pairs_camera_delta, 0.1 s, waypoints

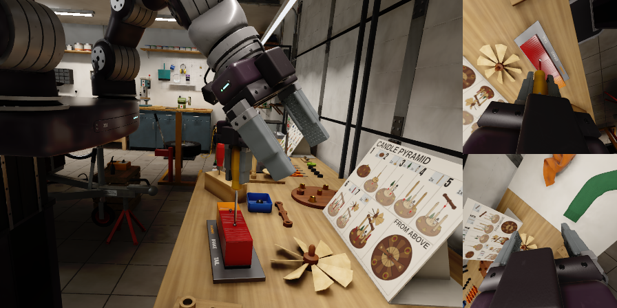R 83 -5 339, 56 83 2, -62 43 -66, 84. L 14 50 627, -4 98 21, -81 -16 57, 27. Base. Camera 386, 5 -97 -22

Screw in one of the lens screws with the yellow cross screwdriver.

R: position x=-1 y=-1 z=+1 rotation rx=+0.6 ry=+0.1 rz=+0.2 | L: position x=+1 y=-23 z=+0 rotation rx=+0.6 ry=-10.7 rz=-2.3 grip=-27 | base forward=+0 left=+1 turn_left=+0.0
